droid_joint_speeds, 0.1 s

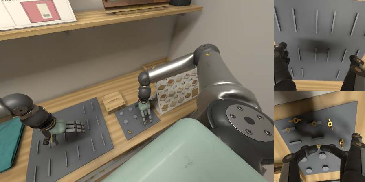R joints 89 58 -117 120 -66 -14 -19, 402 -286 39, 0 0 -100, -98 21 0, 6, tips 0 -14 129, 23 91 139, 0 9 131, -23 92 138. L joints 100 36 -117 108 -68 1 64, 490 183 106, 0 1 -100, 12 99 1, 126, tips 0 92 134, 23 -90 136, 0 -90 136, -23 -90 137. Torso joints 770. Base. Head -34 49. Camera 119 -45 694, 55 -37 -75, -56 -83 0

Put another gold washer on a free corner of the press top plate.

[-0.01, -0.48, 0.12, -0.09, -0.09, 0.05, 0.38, 1.00, 0.000, 0.000, 0.000, 0.000, -0.010, 0.009, 0.000, 0.000, 0.000, 0.000, 0.000, 0.000, -0.06, -0.02, -0.03, -0.04, 0.05, -0.05, -0.02, 0.00, 0.000, 0.000, 0.000, 0.000, 0.000, 0.000, 0.000, 0.000, 0.000, 0.000, 0.000, 0.000, 0.033, 0.000, 0.000, 0.00, 0.00, 0.00]
